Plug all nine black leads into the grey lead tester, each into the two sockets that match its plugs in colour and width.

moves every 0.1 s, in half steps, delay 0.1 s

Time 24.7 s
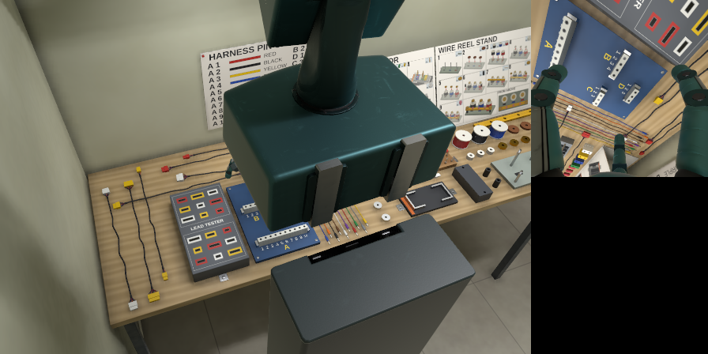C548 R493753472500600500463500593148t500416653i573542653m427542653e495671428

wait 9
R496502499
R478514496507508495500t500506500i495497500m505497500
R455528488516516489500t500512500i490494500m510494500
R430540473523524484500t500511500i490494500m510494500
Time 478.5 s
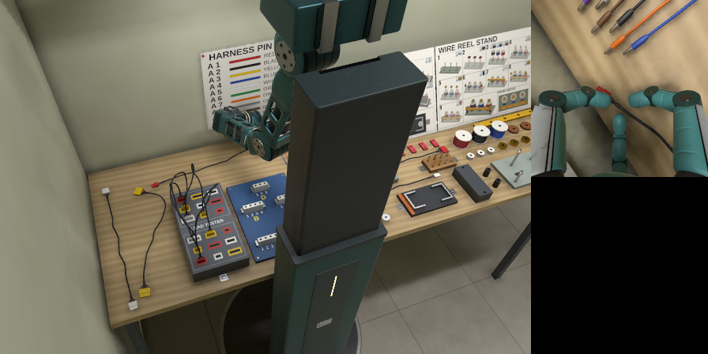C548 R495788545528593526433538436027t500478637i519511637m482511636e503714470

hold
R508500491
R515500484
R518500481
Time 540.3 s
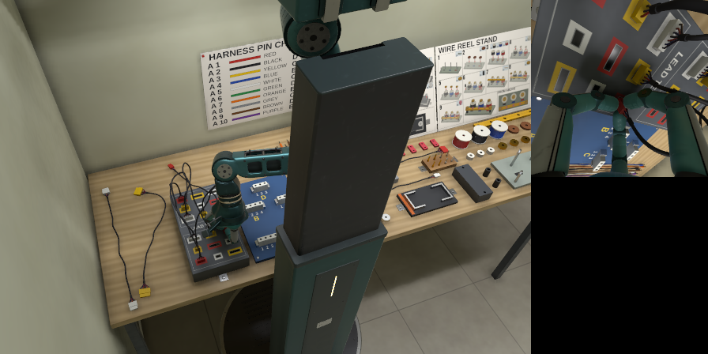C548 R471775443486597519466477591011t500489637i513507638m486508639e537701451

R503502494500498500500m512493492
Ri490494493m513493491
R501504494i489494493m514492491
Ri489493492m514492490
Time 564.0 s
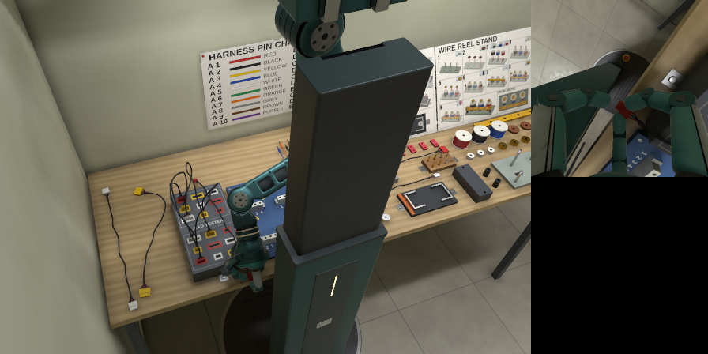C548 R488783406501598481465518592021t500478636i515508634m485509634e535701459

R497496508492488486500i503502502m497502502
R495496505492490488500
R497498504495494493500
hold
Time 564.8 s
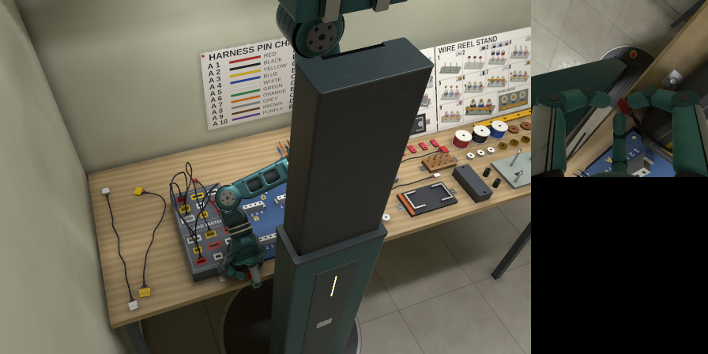C548 R488783408510598481460521589026t500478636i518510636m482511636e531702455

R501504506514502501500
hold
hold
hold
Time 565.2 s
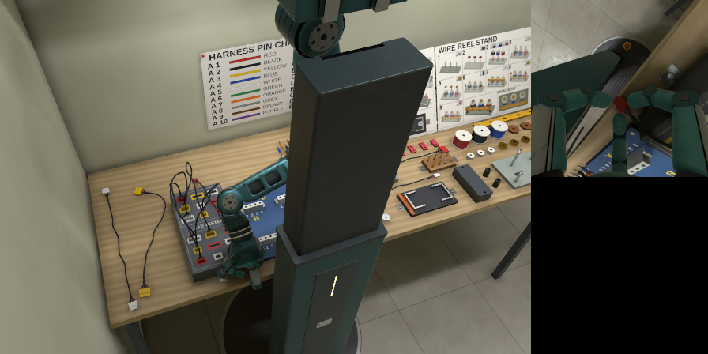C548 R488784409510599490461513591026t500478636i518510636m482511636e531702456

Rt500506500i496498500m505497500
Rt500511500m509495500
Rt500505500i496497500m504497500
Rt500504500i496497500m505497500
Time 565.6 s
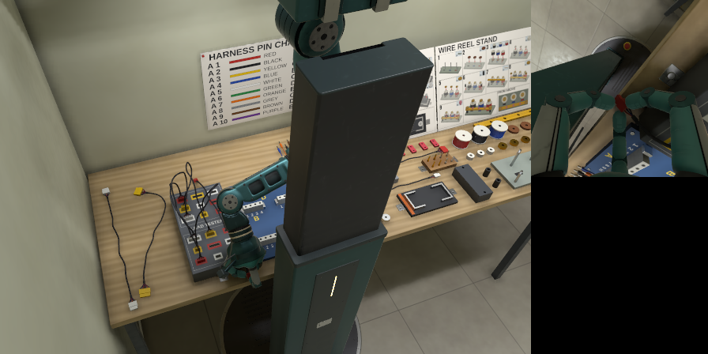C548 R488784409510599489461514591015t500486636i515509637m487508637e531702456

Rt500500499i497498498m503498498
Rt500504496i492495493m509495493
Rt500509493i485491487m515491486
Rt500511492i481489483m519489482
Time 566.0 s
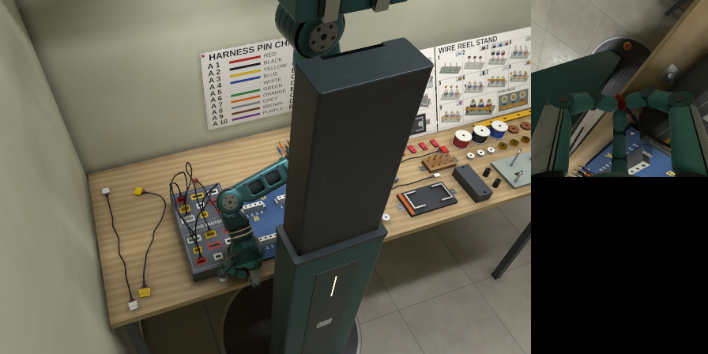C548 R488784409510599489461514591012t500489634i515509637m487507637e531702456

hold
Rt500503498
Rt500499501i481489484m519489483
Rt500498502i482490485m518490484
Rt500498502i483490486m517490485
Rt500498502i484491487m516491486
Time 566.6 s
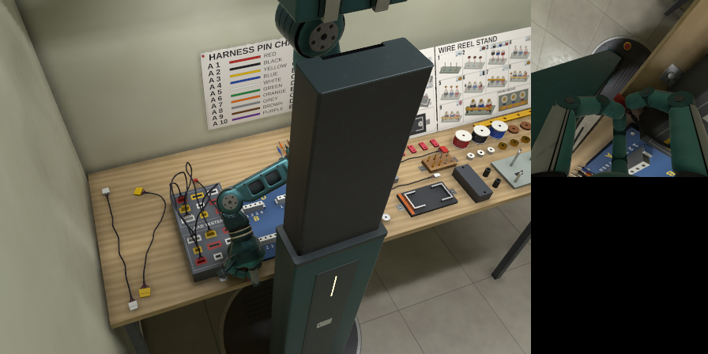C548 R488784409510599489461514591007t500497629i515509637m487507637e531702456

hold
Rm516491487
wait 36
R500494502
R500484502
R497468504506500503500
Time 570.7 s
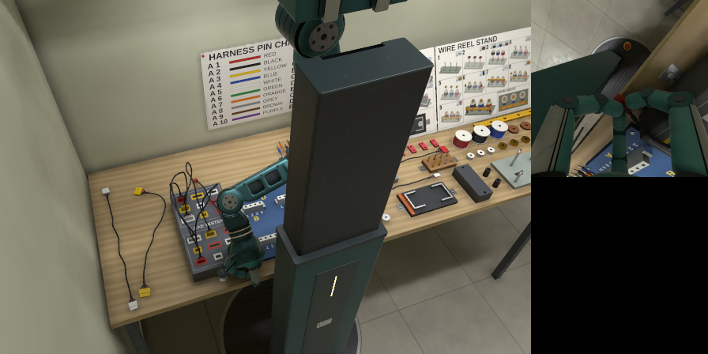C548 R488783409510599489461514591008t500495630i515509637m487507637e531702456

R493454507509500504500
R489456514511500504500
R484464521513502504500
R479476539517502507500
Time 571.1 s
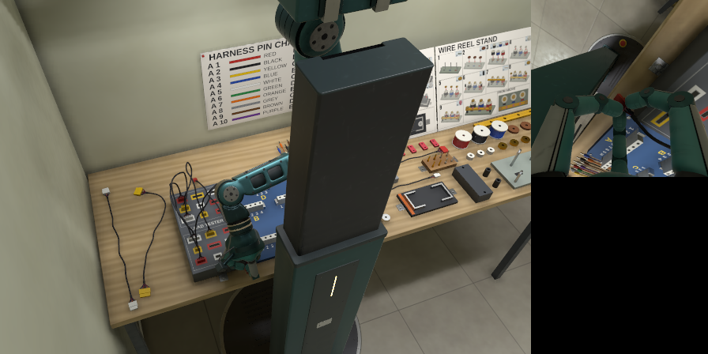C548 R487775411507600495460508592008t500495630i515509637m487507637e533702458

R471486558521502508500
R467492569525500509500
R466496575528500511500
R466500575528502511500
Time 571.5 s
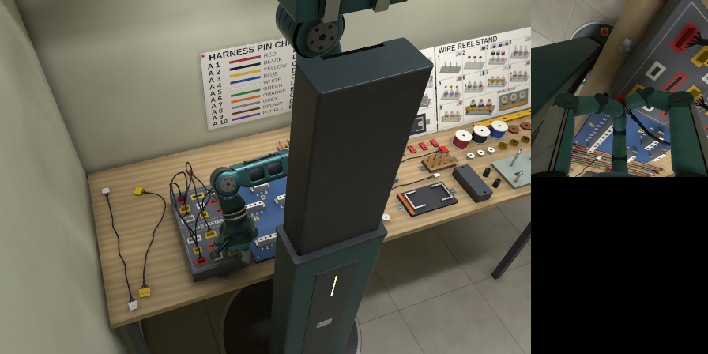C548 R481771423502600509462492592008t500495630i515509637m487507637e534702457

R467504571528502511500
R470508562526500511500
R477510549523500508500
R484510532515500507500
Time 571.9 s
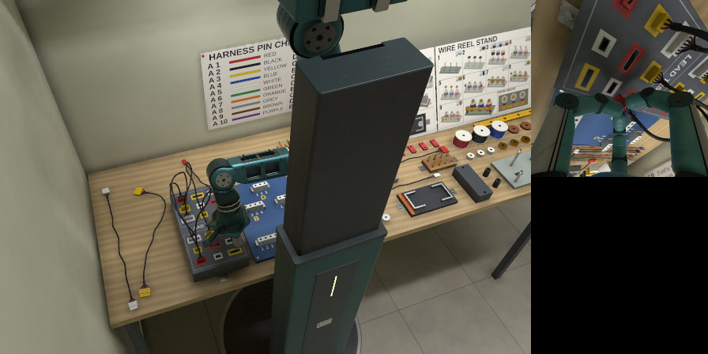C548 R474772439494595529464471589008t500495630i515509637m487507637e534702455

R490508519509500504500
R496504509506500501500t500502499i482490487m518490486
hold
Rt500502500
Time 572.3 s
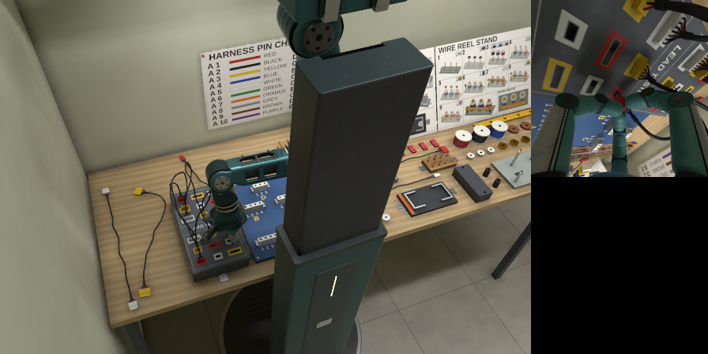C548 R471773444491593537465463586008t500496630i515509637m487507637e533702454

Rm517490487
Rt500500501i483490488m516491488
R500502500502500500500t500492507i494496499m503498499
R500506500508500501500t500492506i492496498m504498498
